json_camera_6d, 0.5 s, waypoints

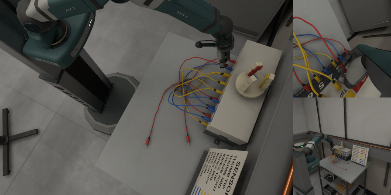R 334 -133 861, 21 81 55, 47 -57 67, 0, tips 18 36 105, 18 58 107, 7 45 62. Base. Camera 945, -13 -31 -94
{"arm": {"position": [0.334, -0.133, 0.861], "rotation": [-0.856, -0.115, 0.503, 0.471, -0.574, 0.670], "gripper": 0.000, "thumb": [0.018, 0.036, 0.105], "index": [0.018, 0.058, 0.107], "middle": [0.007, 0.045, 0.062]}, "base": [0.000, 0.000, 0.000]}

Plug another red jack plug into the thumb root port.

{"arm": {"position": [0.339, -0.127, 0.862], "rotation": [-0.902, -0.058, 0.427, 0.381, -0.571, 0.727], "gripper": 0.000, "thumb": [0.019, 0.043, 0.102], "index": [0.020, 0.049, 0.102], "middle": [0.007, 0.044, 0.063]}, "base": [0.000, 0.000, 0.000]}
